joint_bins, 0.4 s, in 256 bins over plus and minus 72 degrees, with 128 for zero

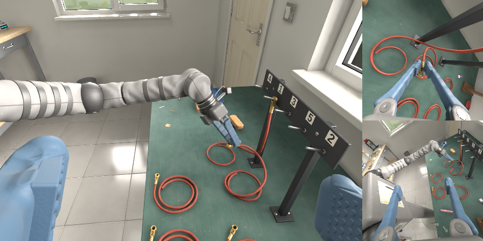R joints 59 46 17 137 -102 129 -7, 288 -202 1293, 29 80 -53, 83 -49 -28, 124. L joints 58 28 -56 75 -129 75 7, 701 91 890, 33 -51 -80, -19 -86 47, 10. Camera 247 -234 1373, 46 66 -59, 81 -58 -1

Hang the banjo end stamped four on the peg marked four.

128 128 128 128 128 128 128 255 131 127 132 132 113 141 182 0
